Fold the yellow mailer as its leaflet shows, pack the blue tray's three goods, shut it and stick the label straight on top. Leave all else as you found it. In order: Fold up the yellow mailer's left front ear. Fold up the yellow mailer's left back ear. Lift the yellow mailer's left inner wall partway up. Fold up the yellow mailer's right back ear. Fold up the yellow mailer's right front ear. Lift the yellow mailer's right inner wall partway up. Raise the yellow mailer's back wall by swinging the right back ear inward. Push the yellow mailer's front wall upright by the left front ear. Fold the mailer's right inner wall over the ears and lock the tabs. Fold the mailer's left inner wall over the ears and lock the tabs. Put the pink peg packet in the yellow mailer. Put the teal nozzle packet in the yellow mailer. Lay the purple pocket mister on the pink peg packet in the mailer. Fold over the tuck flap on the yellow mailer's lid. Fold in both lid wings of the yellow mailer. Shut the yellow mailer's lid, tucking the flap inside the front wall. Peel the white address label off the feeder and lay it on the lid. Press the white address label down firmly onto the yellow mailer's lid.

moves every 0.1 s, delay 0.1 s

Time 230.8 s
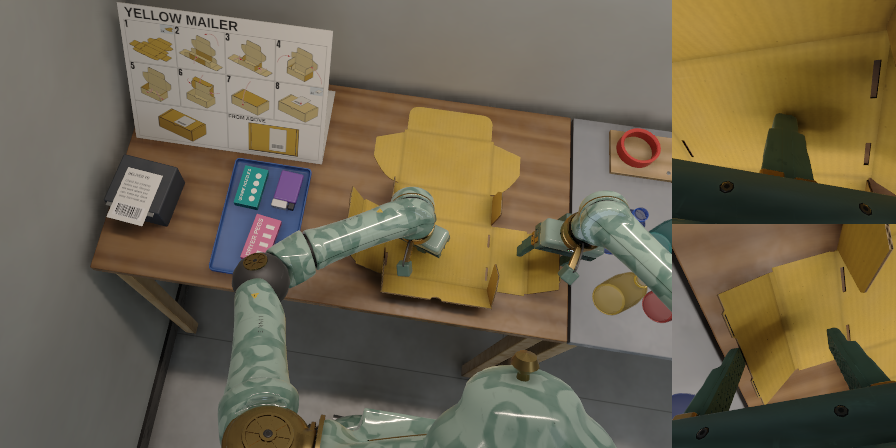C569 R603782342485599502403484517080e649722279 L545792352524597504417519552000e468730316

R509525499500500502500
R497506501501500506500
R488486503502500510500
R487480503502500509500
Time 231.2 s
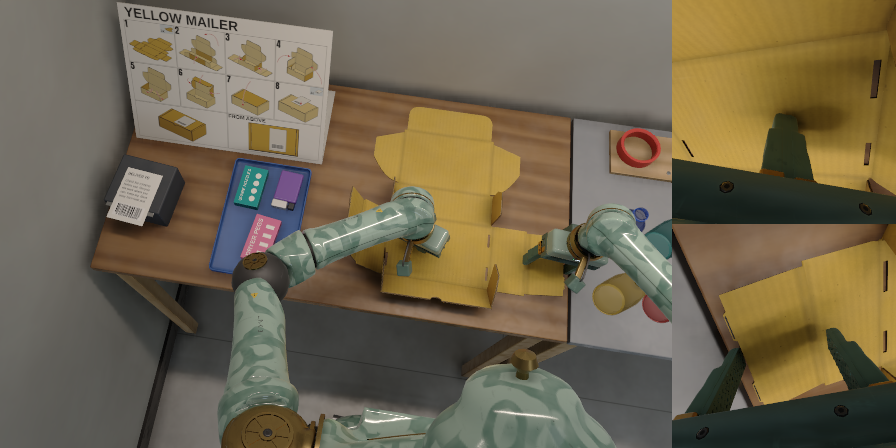C569 R605789342480598503403480517079e649725277 L545792352525597503417519552000e468730316

R486482503
R486485503
R487487503499500500491
R494497502499500498500
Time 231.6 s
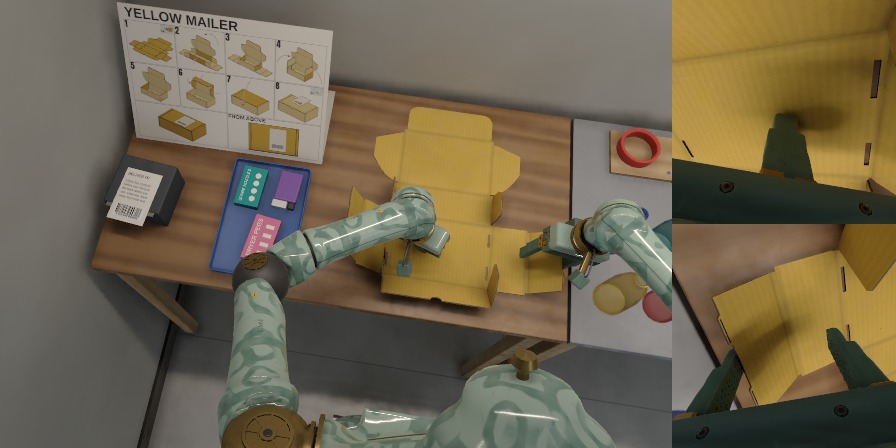C569 R600780343473596505405473516079e650722278 L545792352524597504417519552000e468730316

R502506500499500497500
R504507500
hold
hold
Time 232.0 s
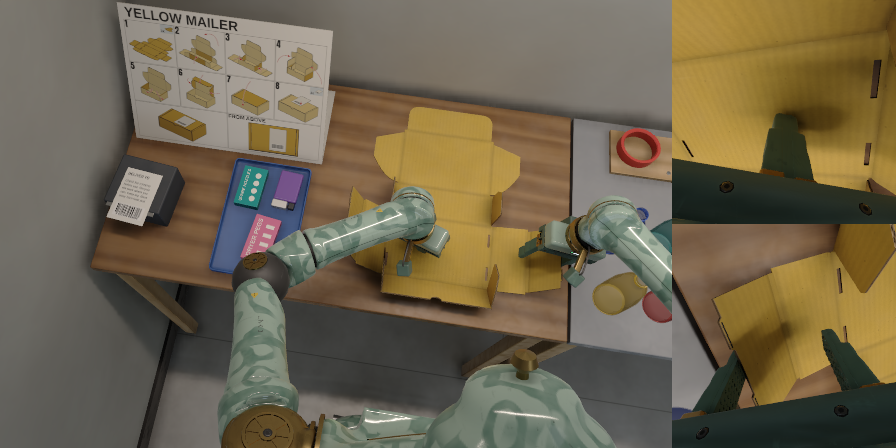C569 R600782343476597504404476517071e650723278 L545792352524597504417519552000e468730316

R500501501500500500468
hold
hold
hold
